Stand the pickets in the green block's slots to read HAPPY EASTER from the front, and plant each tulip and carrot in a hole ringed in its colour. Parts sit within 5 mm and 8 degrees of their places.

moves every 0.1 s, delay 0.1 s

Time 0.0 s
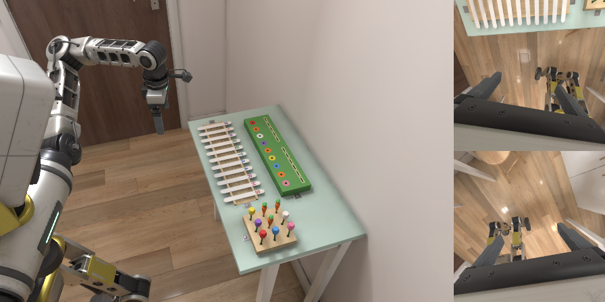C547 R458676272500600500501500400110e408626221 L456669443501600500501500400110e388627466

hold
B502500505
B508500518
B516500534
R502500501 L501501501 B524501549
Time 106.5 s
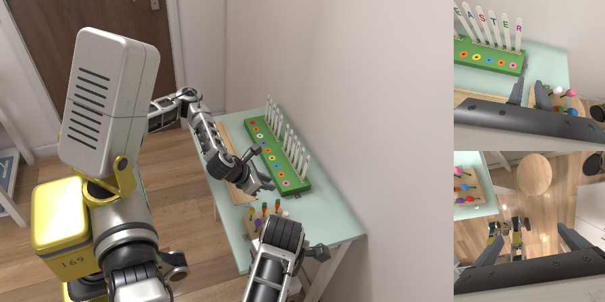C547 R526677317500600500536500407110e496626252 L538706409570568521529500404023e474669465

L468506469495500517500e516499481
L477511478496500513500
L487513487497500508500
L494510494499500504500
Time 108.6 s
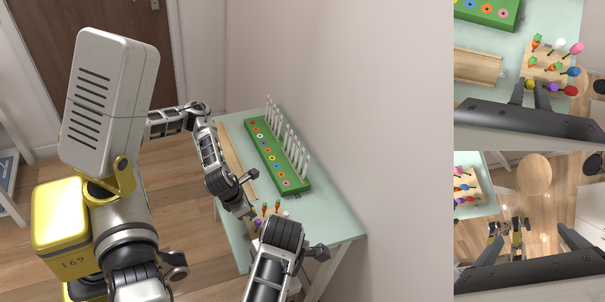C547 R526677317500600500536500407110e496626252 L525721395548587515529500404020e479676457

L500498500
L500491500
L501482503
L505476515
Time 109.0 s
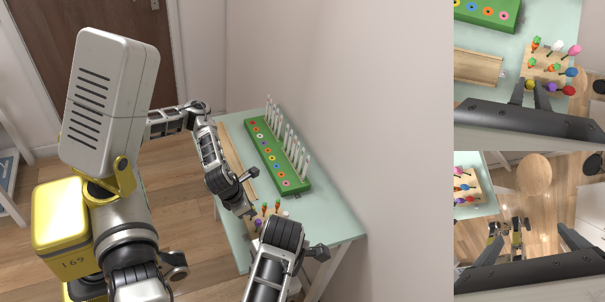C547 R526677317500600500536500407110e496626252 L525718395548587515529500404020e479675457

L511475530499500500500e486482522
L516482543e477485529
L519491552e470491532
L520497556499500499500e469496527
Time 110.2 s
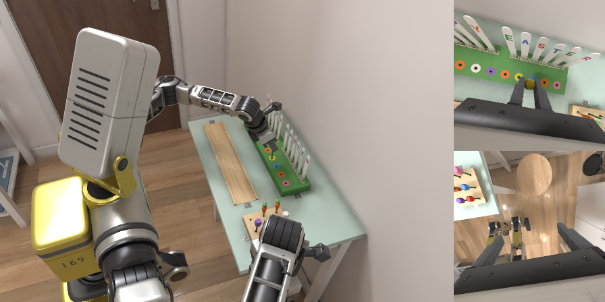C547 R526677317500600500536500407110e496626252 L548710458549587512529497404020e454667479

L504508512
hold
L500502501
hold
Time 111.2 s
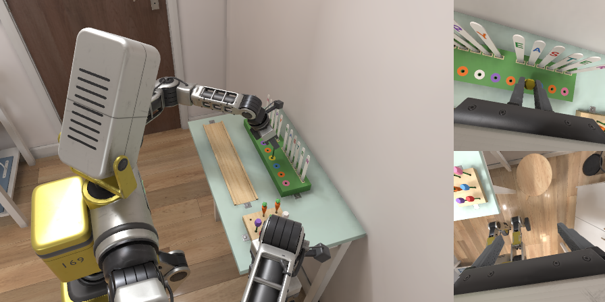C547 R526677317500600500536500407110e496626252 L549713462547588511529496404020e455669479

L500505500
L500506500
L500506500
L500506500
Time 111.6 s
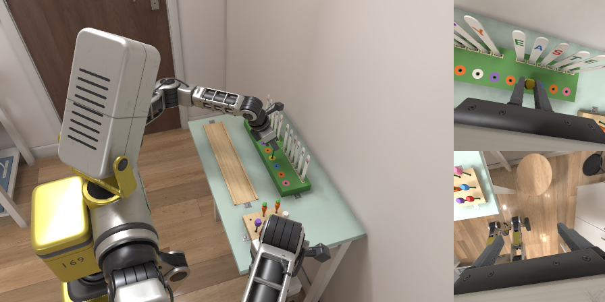C547 R526677317500600500536500407110e496626252 L549716461546588510529496404020e455670479

L500506500
L500506500
L500505500
L500505500e501498500
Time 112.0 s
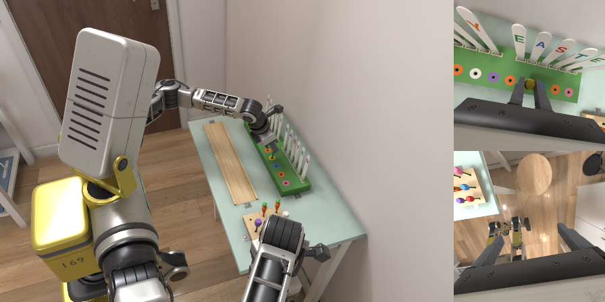C547 R526677317500600500536500407110e496626252 L549718461546588511529496404020e455671479

L500505500
L500505500
L500505500
L500504500
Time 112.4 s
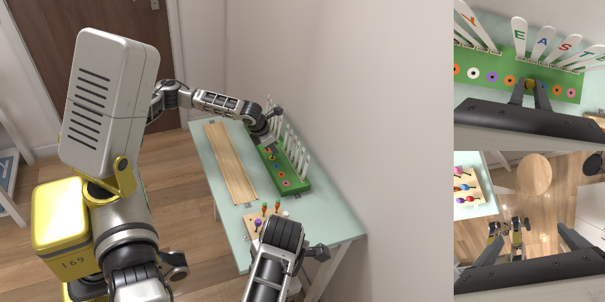C547 R526677317500600500536500407110e496626252 L549720462546588511529496404020e455670479

hold
hold
L500501500500500500510
L500501500500500500507
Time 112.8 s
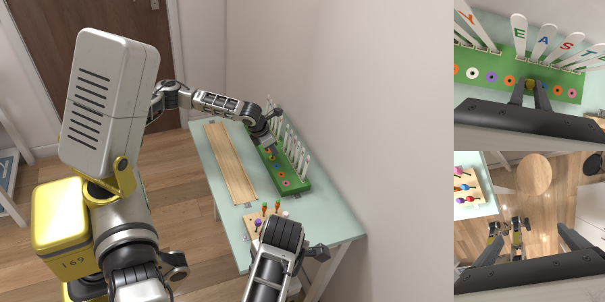C547 R526677317500600500536500407110e496626252 L549721462546588511529496404022e455671479

L499498499
L494488496
L489478490
L484475474
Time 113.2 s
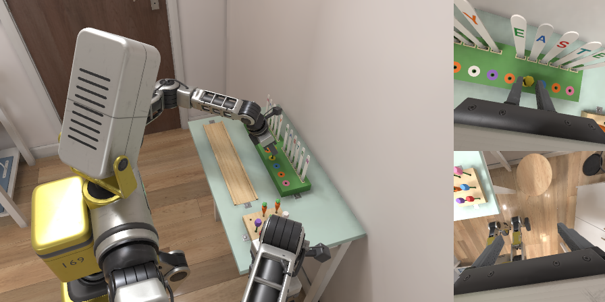C547 R526677317500600500536500407110e496626252 L546716459546588511529496404027e453669480

L481477459501500500500
L483483449502500500500
L486490443
L488497440501500500500e527499484
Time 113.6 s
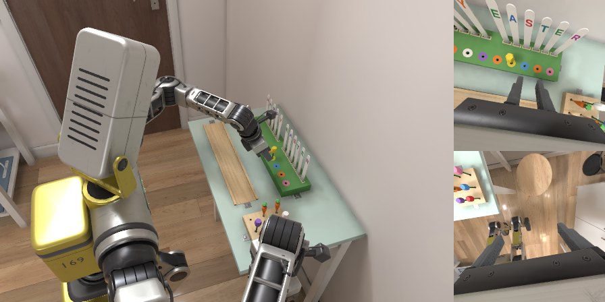C547 R526676317500600500536500407110e496626252 L540709441547588512529498404027e455667479

L490500440502500499500e531499480
L491501441e533501476
L491503444
L493505451500500500500
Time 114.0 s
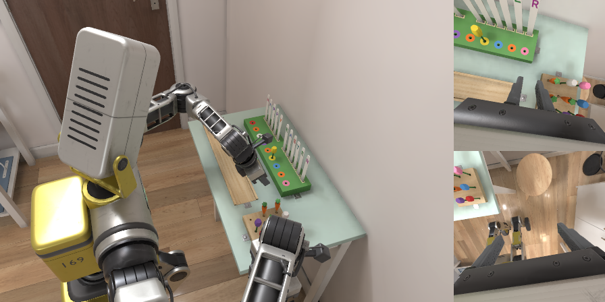C547 R526677317500600500536500407110e496626252 L535709415548587514529499404027e469667470

L494507460
L496506473500500500500
L498504484
L499503492
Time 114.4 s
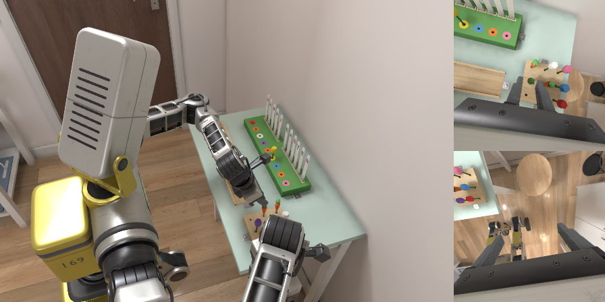C547 R526677317500600500536500407110e496626252 L533711399548587514529500404027e479670459

hold
hold
hold
L503507501
L506515502
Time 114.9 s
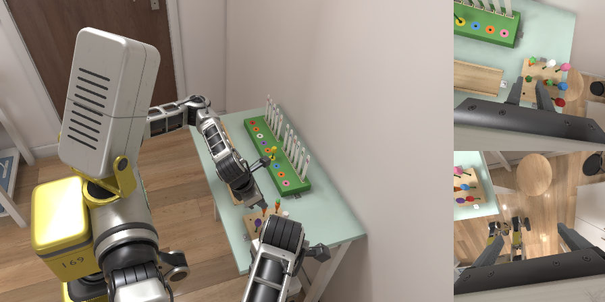C547 R526677317500600500536500407110e496626252 L532712398548587514529499404027e480671458

L507521503
L505521502
L503516501e500504498
L502509500
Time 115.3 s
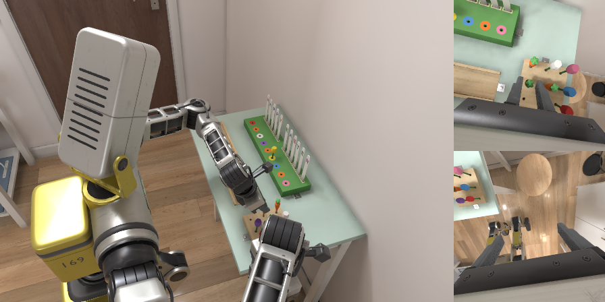C547 R526677317500600500536500407110e496626252 L535721399547587514529500404027e479675457

L501503500
hold
hold
L500500500500500500473
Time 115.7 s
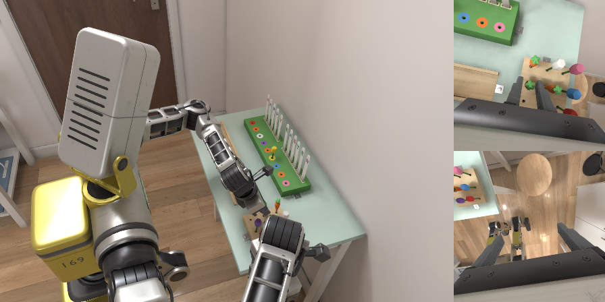C547 R526677317500600500536500407110e496626252 L535722399548587514529499404027e479675457

hold
hold
hold
L500495500
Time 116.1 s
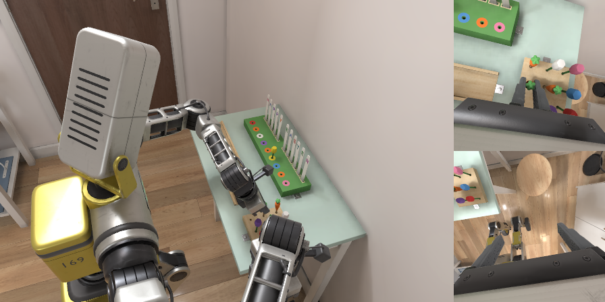C547 R526677317500600500536500407110e496626252 L535722399548587514529499404015e479675457

L500486501
L500478511
L500475527
L501479543
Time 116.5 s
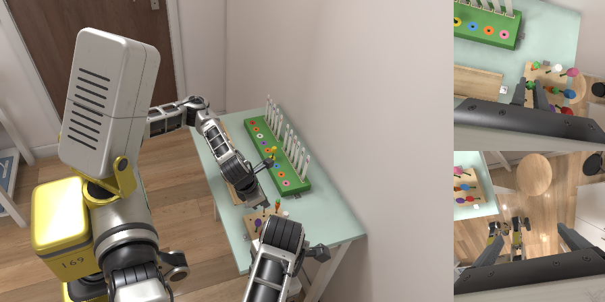C547 R526677317500600500536500407110e496626252 L535715403548587514529499404015e479672459

L501488555501500501500
L501495561e463491533
L501497562e461491530
L500498561
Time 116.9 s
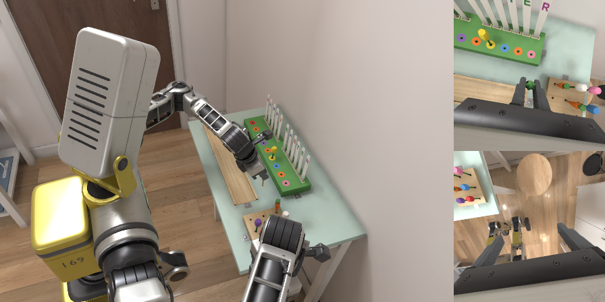C547 R526676317500600500536500407110e496626252 L536710427547587515529500404015e465668473

L500499561
L501500562
L501500562
L500500561501500500500
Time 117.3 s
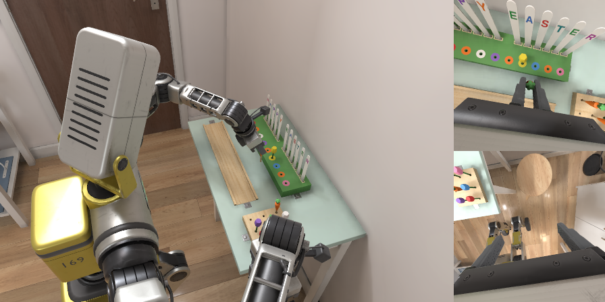C547 R526677317500600500536500407110e496626252 L536710455547587515529500404015e449666482

L500499561e479495507
L501500561e484494505
L501500560
L501500554
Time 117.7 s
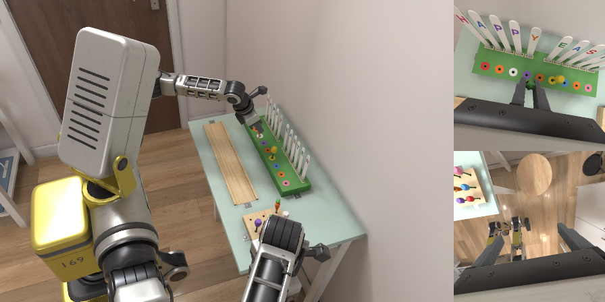C547 R526676317500600500536500407110e496626252 L536710482547587515529501404015e440665485

L500501545501500500500
L500503533
L500504521
L500504510
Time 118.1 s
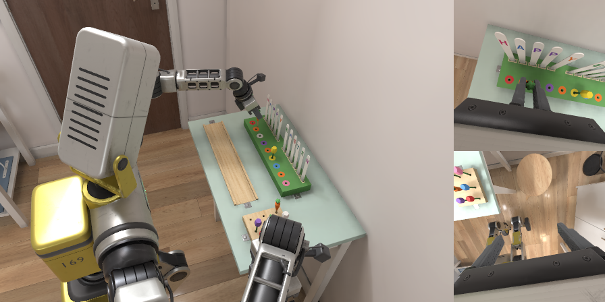C547 R526677317500600500536500407110e496626252 L537711500547587516529501404015e439665485

L500502504
hold
hold
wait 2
L500500499500500501500
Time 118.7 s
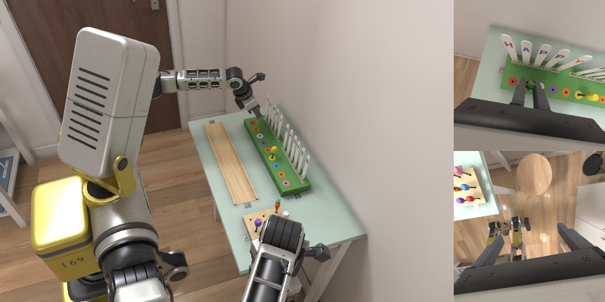C547 R526677317500600500536500407110e496626252 L537711502547587516529502404015e439665485

L500502499
L500505500499500501500
L500507500499500501500
L501506500499500502500
